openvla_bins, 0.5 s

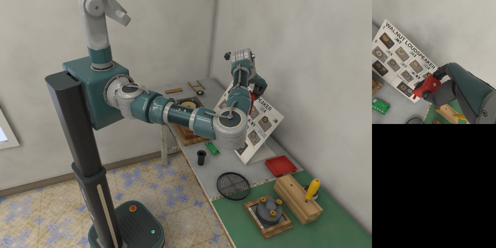R 278 -115 1053, -5 80 60, 87 -26 42, 35, tips 28 20 124, 23 70 126, 5 70 125, -10 42 56, -22 42 51. Base. Camera 898, 3 -79 -62

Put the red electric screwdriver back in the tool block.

184 176 70 127 145 141 53 129 128 128 128 128 128 128 128 128 128 128 128 128 128 128 128 128 128
